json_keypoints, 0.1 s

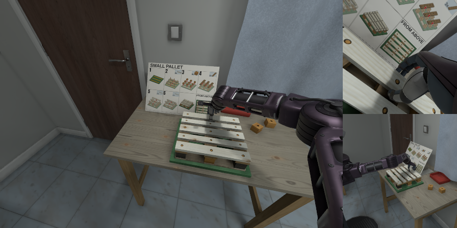R 650 -198 69, 0 0 -100, 98 -20 0, 36, tips 13 16 104, 20 64 105, 6 64 105, -9 34 54, -18 33 49. Base. Camera 138 -2 486, 79 0 -62, 0 -100 0
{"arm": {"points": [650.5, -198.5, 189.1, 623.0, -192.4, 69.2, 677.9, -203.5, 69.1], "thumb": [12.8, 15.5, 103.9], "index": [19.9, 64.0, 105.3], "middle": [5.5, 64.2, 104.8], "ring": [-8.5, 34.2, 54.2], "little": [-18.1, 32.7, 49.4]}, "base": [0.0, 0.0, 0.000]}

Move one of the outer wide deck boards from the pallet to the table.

{"arm": {"points": [650.5, -198.4, 198.2, 630.7, -193.9, 78.3, 670.1, -201.8, 78.2], "thumb": [14.8, 36.5, 99.1], "index": [18.9, 53.4, 103.4], "middle": [4.7, 54.6, 102.1], "ring": [-8.5, 34.2, 52.3], "little": [-17.3, 32.7, 47.9]}, "base": [0.1, 0.1, 0.000]}
